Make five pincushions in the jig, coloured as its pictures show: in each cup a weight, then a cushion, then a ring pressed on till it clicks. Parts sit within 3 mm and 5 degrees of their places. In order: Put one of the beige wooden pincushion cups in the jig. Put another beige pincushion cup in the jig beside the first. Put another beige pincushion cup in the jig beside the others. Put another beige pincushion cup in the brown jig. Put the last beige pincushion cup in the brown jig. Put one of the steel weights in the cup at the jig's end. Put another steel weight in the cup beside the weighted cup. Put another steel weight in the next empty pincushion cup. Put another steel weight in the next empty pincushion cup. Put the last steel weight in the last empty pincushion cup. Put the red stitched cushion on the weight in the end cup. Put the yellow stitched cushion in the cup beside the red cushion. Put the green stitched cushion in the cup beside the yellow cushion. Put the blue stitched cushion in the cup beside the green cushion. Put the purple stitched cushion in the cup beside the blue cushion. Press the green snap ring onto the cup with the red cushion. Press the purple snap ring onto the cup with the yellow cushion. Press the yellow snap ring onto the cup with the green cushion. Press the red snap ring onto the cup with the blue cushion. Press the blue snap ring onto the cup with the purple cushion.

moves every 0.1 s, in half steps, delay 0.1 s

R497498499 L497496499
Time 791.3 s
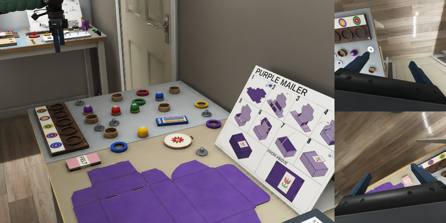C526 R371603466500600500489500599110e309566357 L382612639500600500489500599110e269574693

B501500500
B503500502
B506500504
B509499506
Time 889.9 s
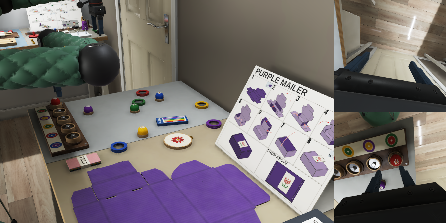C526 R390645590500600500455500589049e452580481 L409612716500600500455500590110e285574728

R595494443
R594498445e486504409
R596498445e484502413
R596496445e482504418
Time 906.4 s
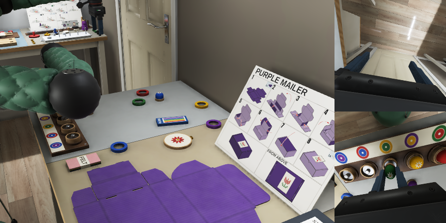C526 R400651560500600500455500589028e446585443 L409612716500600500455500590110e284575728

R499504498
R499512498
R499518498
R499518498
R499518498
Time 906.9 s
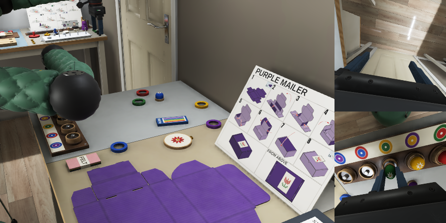C526 R400653560500600500455500589028e446586444 L409612716500600500455500590110e284575728

R499518498
R499520498
R499520498
hold
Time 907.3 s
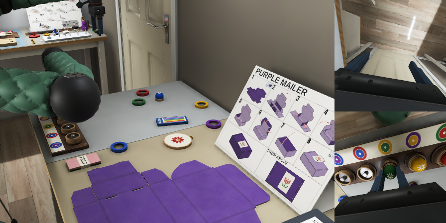C526 R400655560500600500455500589031e446588444 L409612716500600500455500590110e285575728

R499498498
hold
hold
hold
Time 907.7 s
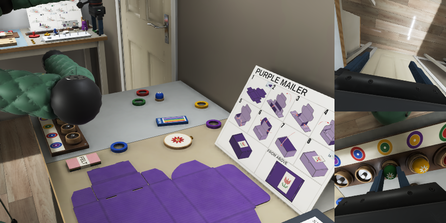C526 R400658560500600500455500589034e446589444 L409612716500600500455500590110e284575728

R499498498500500500515
hold
hold
hold
hold
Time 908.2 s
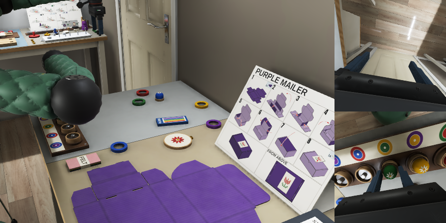C526 R400658560500600500455500589049e446589444 L409612716500600500455500590110e284575728

hold
R498492496
R498480496
R505464502
R518448511e502472508
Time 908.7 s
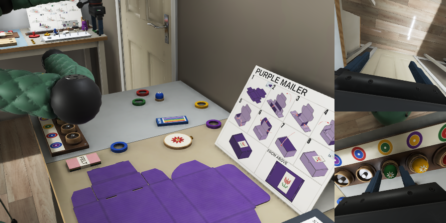C526 R400656560500600500455500589049e446588444 L410612716500600500455500590110e284575728

R536446525e505470511
R561464542e507484525
R577488552e511498533
R586498557e511504543
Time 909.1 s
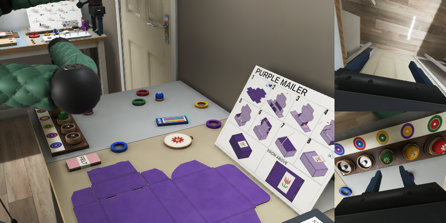C526 R408647565500600500455500589049e447582446 L409612716500600500455500589110e285575728

R590498560e513504542
R590498560e513506547
R587498559e512504554
R587498559e512506554
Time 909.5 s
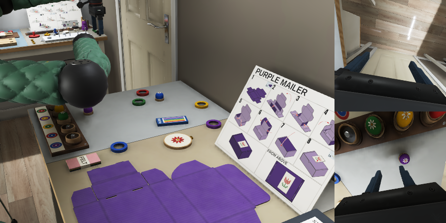C526 R426647578500600500455500589049e449582454 L410612716500600500455500590110e285575728

R588498561e512510558
R590496560e511506561
R587500559e510510564
R587498559e508506565
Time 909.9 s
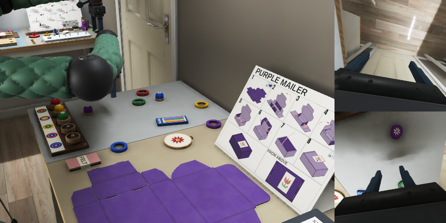C526 R445647591499600499455500589049e451582465 L410612716500600500455500590110e284574728

R588496561
R587496559
R588496561
R585498560
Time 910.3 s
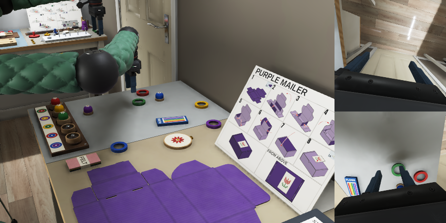C526 R464647604500600499455500589049e452583478 L409612716500600500455500590110e284575728

R588498561
R590498560
R576506550
R554524536
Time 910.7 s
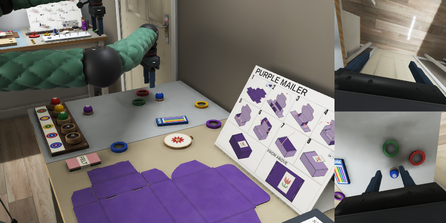C526 R480647615499600499455500589049e452584493 L410612716500600500455500590110e284575728

R529536520
R512530508
R504516500
R499506498
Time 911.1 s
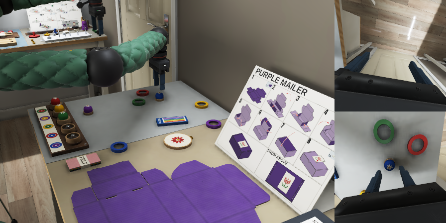C526 R490653622500600499455500589049e452588501 L410612716500600500455500590110e284575728

hold
hold
R498498496
hold
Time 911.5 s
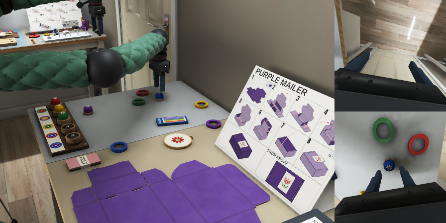C526 R490654623500600500455500589049e452588501 L409612716500600500455500590110e284575728

hold
R499498498
hold
R498502496
R498510492
R498520490e498516510
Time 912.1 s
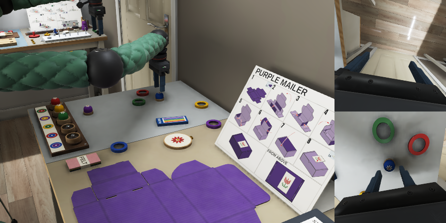C526 R490655622500600500455500589049e452588501 L409612716500600500455500590110e284575728

R498530492e498520514
R498530496e497524517
R499526498e497524521
R499516498
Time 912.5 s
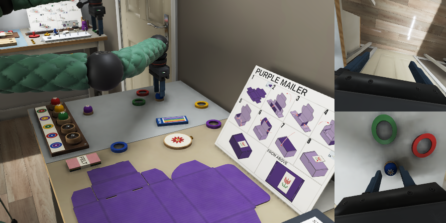C526 R490661621500600500455500589049e452591501 L409612716500600500455500590110e284575728

R499508498
R498504496
hold
R498498496500500500476
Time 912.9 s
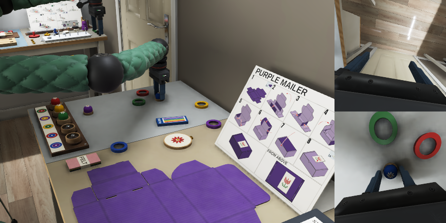C526 R490664621500600500455500589049e452592501 L409612716500600500455500590110e284575728

R499496498
hold
hold
R498492496
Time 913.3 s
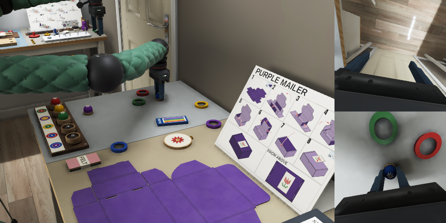C526 R490664621500600500455500589030e452592501 L409612716500600500455500590110e284575728

R498476496
R496456495
R488436488
R475428474
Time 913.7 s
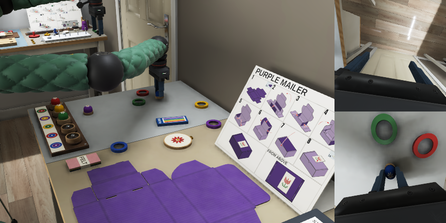C526 R490661621500600500455500589028e452590500 L410612716500600500455500590110e284575728

R454434453
R435450436
R424472423
R421490420501500502500e499498428
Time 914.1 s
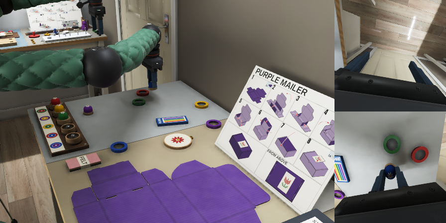C526 R481647613501600500455500589028e452584489 L409612716500600500455500590110e284575728

R418498419
R418498419
R419498421
R419500421
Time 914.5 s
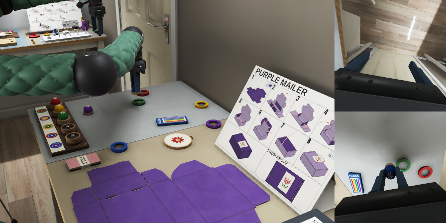C526 R467646599501600500455500589028e452582470 L409612716500600500455500589110e284575728

R417500417e488504433
R417498417e486498432
R417498417
R418502419
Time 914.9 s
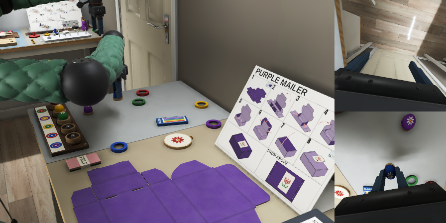C526 R448646580501600501455500589028e449581454 L410612716500600500455500590110e284575728

R418498419
R418500419
R417500417e477502436
R418498419
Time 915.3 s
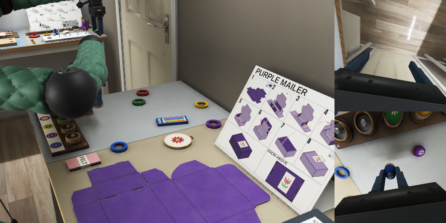C526 R431646564501600500455500589028e444583438 L409612716500600500455500590110e284575728

R419498421
R423506424
R441514439
R461520459
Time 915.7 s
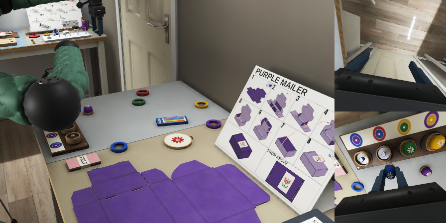C526 R414646548501600500455500589028e438584424 L409612716500600500455500590110e284575728

R479520479e495506489
R492514493
R496506497
hold
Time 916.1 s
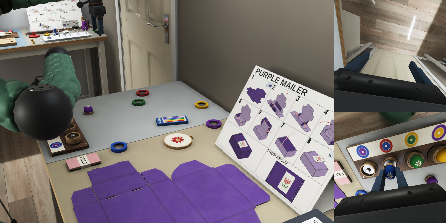C526 R409651542500600500455500589028e435585420 L410612716500600500455500589110e285574728

R497500499
hold
hold
hold
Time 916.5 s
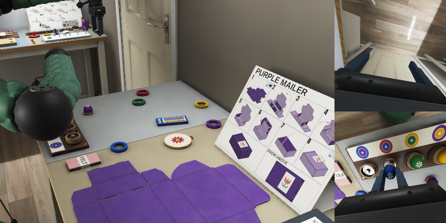C526 R409651542500600500455500589028e435585420 L410612716500600500455500590110e285574728

R499504498
R499510498
R496516497
R497518499
R499518498
